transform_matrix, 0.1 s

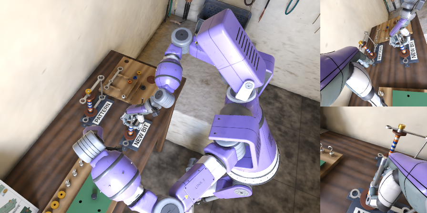R 442 100 106, 1 38 -93, 100 -3 0, 7, tips 18 30 106, 18 61 108, 7 44 68, -10 42 60. L 479 326 266, 0 0 -100, -47 88 0, 96, tips 15 12 123, 21 -106 124, 4 -106 125, -13 -107 122. Base. Camera 214 745 1156, 11 -61 -78, -93 -34 13
right matrix: 0.032 0.999 0.012 0.442 0.926 -0.034 0.377 0.100 0.377 -0.001 -0.926 0.106; gripper: 0.007; thumb: 0.018 0.030 0.106; index: 0.018 0.061 0.108; middle: 0.007 0.044 0.068; ring: -0.010 0.042 0.060
left matrix: -0.881 -0.472 0.001 0.479 -0.472 0.881 0.002 0.326 -0.002 0.001 -1.000 0.266; gripper: 0.096; thumb: 0.015 0.012 0.123; index: 0.021 -0.106 0.124; middle: 0.004 -0.106 0.125; ring: -0.013 -0.107 0.122
base: 0.000 0.000 0.000

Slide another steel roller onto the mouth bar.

right matrix: 0.032 0.999 0.012 0.442 0.926 -0.034 0.377 0.099 0.377 -0.001 -0.926 0.109; gripper: 0.009; thumb: 0.018 0.029 0.107; index: 0.018 0.062 0.108
left matrix: -0.881 -0.472 0.001 0.478 -0.472 0.881 0.002 0.326 -0.002 0.001 -1.000 0.267
